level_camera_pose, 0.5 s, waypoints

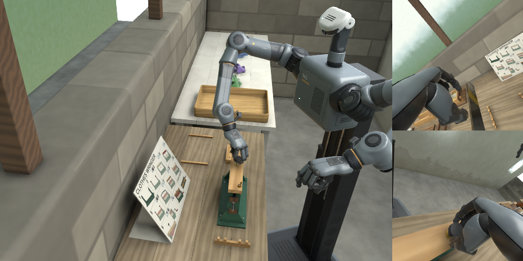R 209 963 1307, -1 100 1, 55 1 -84, 29, tips 16 24 123, 26 70 124, 6 70 124, -13 41 60. L 357 715 825, -28 96 -2, 96 28 5, 26, tips 16 -18 124, 26 -75 125, 6 -44 75, -13 -40 67. Base. Camera 1225, 1 53 85, 100 -2 0
R552741577499600501555501416029t500500500i500500500m500500500r500500500 L589679456472596498596528505026t500500500i500500500m500500500r500500500 B500500500

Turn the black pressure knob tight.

R552741576500600501452500413014t504526492i499487497m500488496r500501497 L589679456472596498596528505025
